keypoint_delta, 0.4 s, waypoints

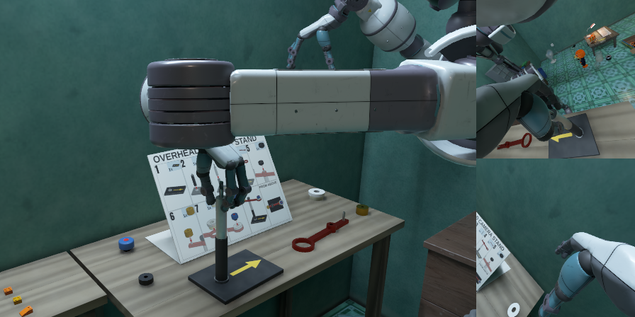R 244 159 1511, 0 100 0, -86 0 51, 119, tips 21 -14 152, 34 130 154, 9 130 155. L -36 403 940, 0 100 -1, -84 0 54, 29, tips 21 -31 153, 34 -79 154, 9 -82 154. Camera 627, 0 31 95, 100 -1 0

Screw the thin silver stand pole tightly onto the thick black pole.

R500500500t500500500i500500500m499500500 L500500500492500505507500495t501503500i499492501m500494500
